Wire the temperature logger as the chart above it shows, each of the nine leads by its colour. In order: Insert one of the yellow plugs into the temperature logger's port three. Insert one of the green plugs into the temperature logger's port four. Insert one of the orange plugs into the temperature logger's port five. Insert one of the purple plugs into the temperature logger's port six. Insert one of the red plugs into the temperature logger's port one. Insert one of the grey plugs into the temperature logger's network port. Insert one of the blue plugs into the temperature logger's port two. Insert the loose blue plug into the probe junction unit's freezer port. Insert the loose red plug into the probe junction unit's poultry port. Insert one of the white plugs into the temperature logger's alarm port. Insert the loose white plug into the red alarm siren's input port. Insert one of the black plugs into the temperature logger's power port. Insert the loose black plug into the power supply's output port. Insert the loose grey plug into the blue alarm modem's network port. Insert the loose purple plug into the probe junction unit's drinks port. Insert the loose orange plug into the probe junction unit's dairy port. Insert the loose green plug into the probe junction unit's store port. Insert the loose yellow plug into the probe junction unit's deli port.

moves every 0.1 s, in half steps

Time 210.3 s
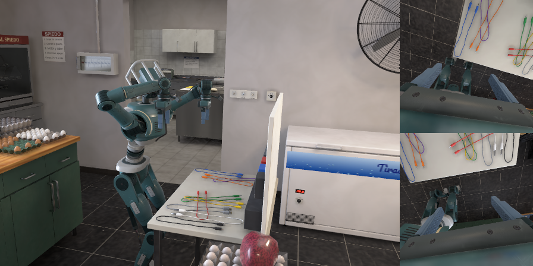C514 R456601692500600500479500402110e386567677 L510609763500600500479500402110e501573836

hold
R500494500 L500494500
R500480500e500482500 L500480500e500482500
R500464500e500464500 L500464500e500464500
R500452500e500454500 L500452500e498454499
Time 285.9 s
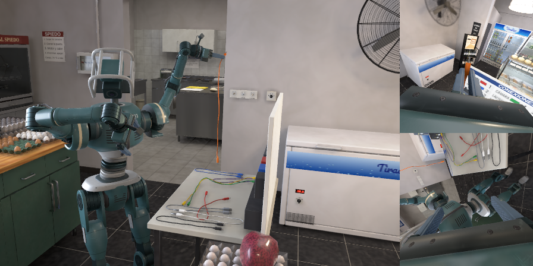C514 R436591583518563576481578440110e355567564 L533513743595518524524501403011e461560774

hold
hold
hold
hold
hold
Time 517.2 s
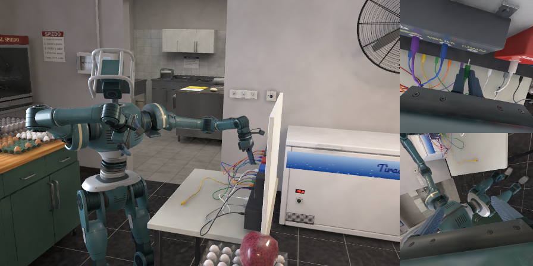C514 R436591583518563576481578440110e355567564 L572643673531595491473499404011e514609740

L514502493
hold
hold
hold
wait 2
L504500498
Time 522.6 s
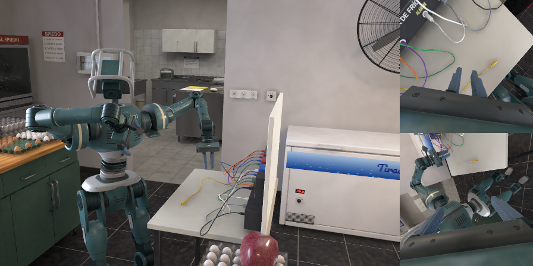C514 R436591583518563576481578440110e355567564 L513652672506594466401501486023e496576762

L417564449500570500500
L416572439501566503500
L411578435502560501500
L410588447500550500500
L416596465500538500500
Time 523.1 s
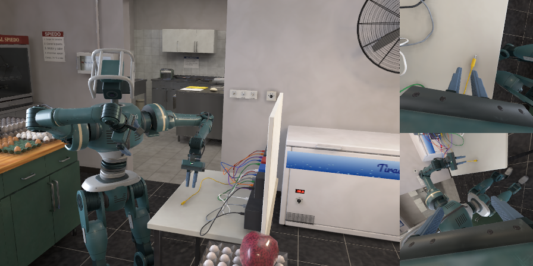C514 R436591583518563576481578440110e355567564 L489673657487594468408500539023e510604749

L440586483500522500500
L472562492
L492536497
L501514498
L502504501500500500500
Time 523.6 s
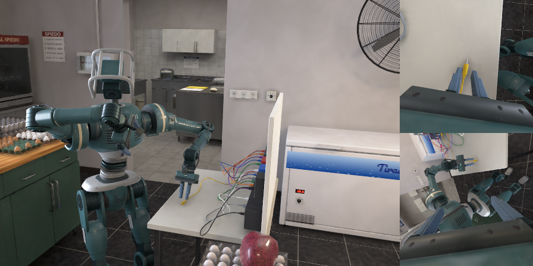C514 R436591583518563576481578440110e355567564 L483685655485594469411501545023e511617743

hold
L500500500
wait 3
L501504498500498500500
L501508498500496500500
L499512497
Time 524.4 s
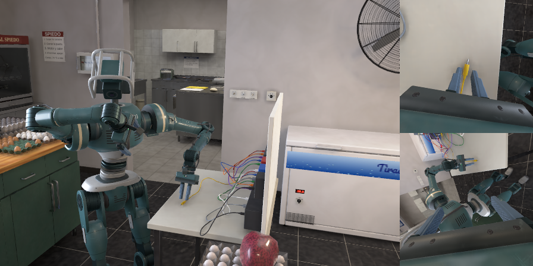C514 R436591583518563576481578440110e355567564 L484686655486594469410501543023e511618743

L499512497502498501500
L501510498
L501510498500498500500
L500512500
L500512500
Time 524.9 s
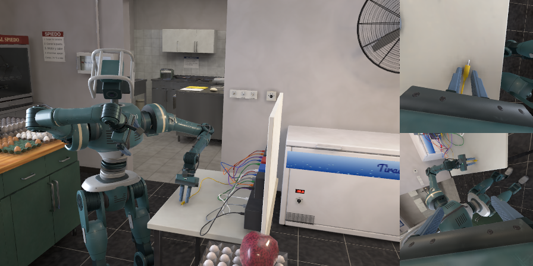C514 R436591583518563576481578440110e355567564 L484689655486594469409500542023e510620743

L500512500
L500512500
L500512500
L500500500
hold
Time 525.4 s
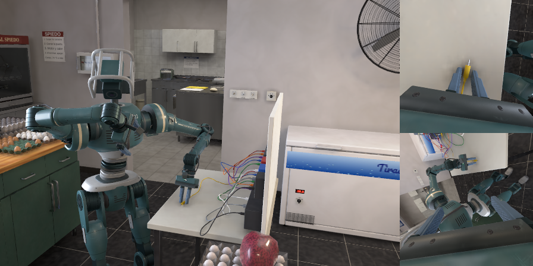C514 R436591583518563576481578440110e355567564 L484690655486594469409500542023e510621742

hold
hold
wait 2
L500500500500500500477
hold
hold
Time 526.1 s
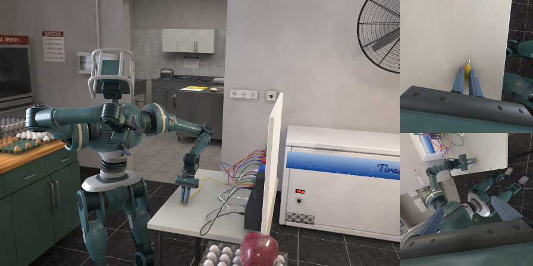C514 R436591583518563576481578440110e355567564 L484690655486594469409500542011e510621742

hold
hold
hold
L501480503
L506456509
L527432525500494500500
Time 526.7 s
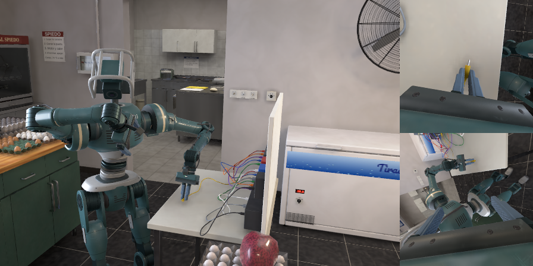C514 R436591583518563576481578440110e355567564 L485684656486594469409500542011e510617744

L550422544500486500500
L567432574499478502500
L575450598499474502500
L567464617500472500500e429324547
L558468628500468500500e412344534
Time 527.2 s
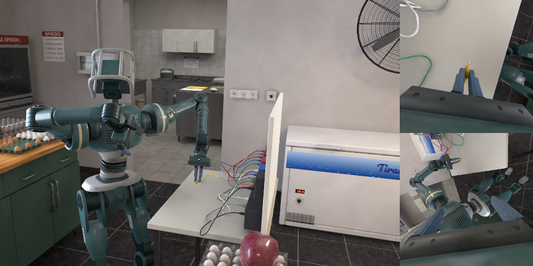C514 R436591583518563576481578440110e355567564 L502670680492594466402500521011e501578758

L542468634500464500500e398372532
L530468634500460500500e390408534
L514468626500458500500e385438538
L506468620502456501500e381460537
L503468614502456501500
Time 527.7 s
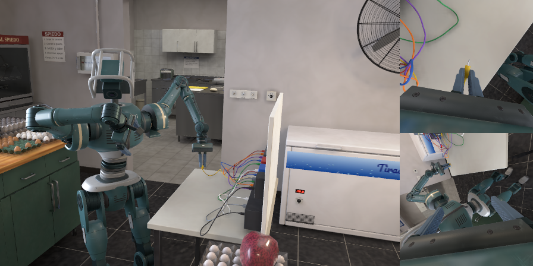C514 R436591583518563576481578440110e355567564 L508661714506594466401500483011e472555767

L505472603502458501500
L508480569500470500500
L511488535500484500500
L511494519502490501500
L512494518502490501500
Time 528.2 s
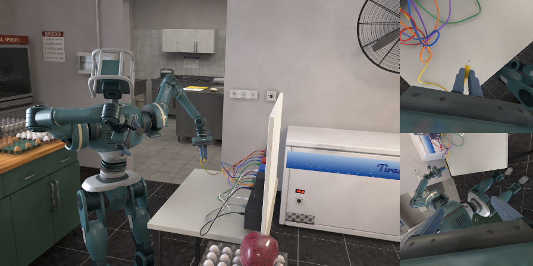C514 R436591583518563576481578440110e355567564 L511657728513594468407500463011e455553771

L511492519500490500500
L510492518500490500500e497490493
L510494518500490500500e504480486
L507494514499492502500e517466473
L507492512496494502500e539446447
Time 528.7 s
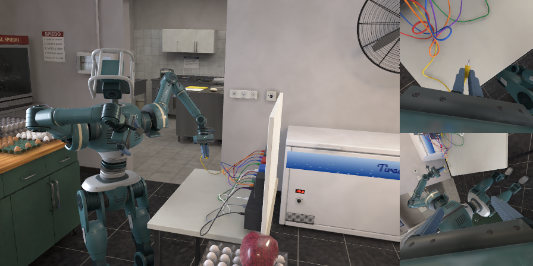C514 R436591583518563576481578440110e355567564 L513655732514594468411498455011e456550768

L514492519500490500500e558434425
L532490528504484498500e531468463
L543484533501478498500e483518522
L545480534498476499500e470534540
L548478536500474500500e485524526
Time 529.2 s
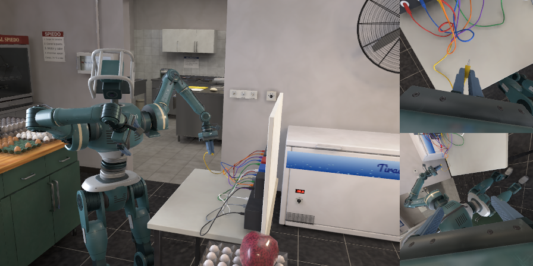C514 R436591584518563576481578440110e355567564 L522651740520594472420499440011e459545764

L569472533503470499500e506520516
L596468536503462499500e524528515
L611464538500458500500e539532513
L617462540500456500500e554528504
L621466530501460498500
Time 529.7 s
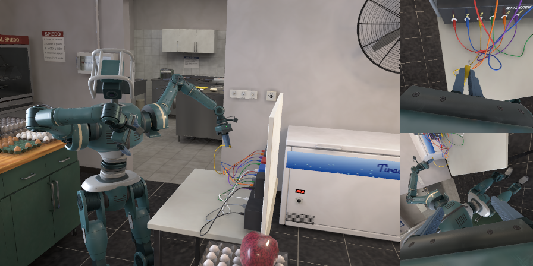C514 R436591584518563576481578440110e355567564 L549642750528594481446499416011e467552767

L621474519501464498500
L624488499501466498500
L622504481501470498500
L620514468501478498500e600544455
L616516463501486498500e593558455
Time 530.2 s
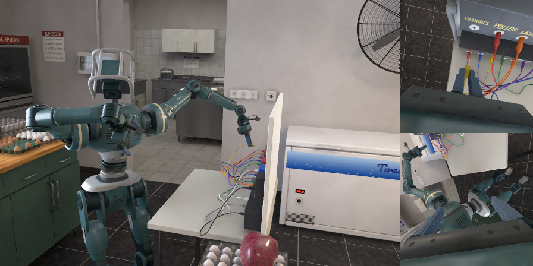C514 R436591583518563576481578440110e355567564 L581641747532594489469500405011e491561759

L592514469500492500500e573560464
L563510479
L535504489
L515502495501500498500
L504500498
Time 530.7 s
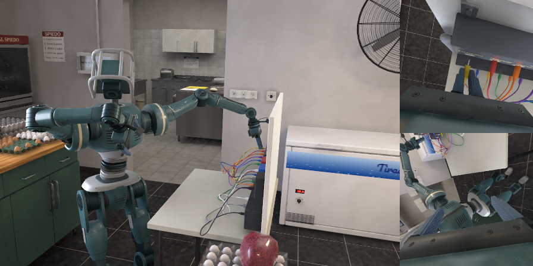C514 R436591583518563576481578440110e355567564 L593643743532594490472500404011e503572753

hold
hold
L500500500
hold
hold
hold
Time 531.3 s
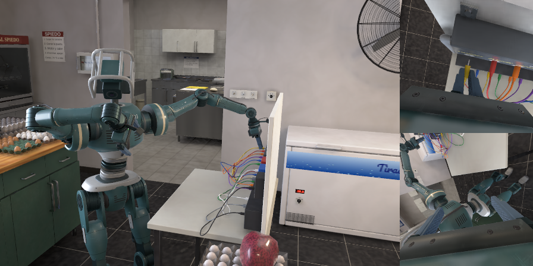C514 R436591583518563576481578440110e355567564 L593643743532594490472500404011e503572753

L506500499
L510500499
L513500499
L511500498
L511500498
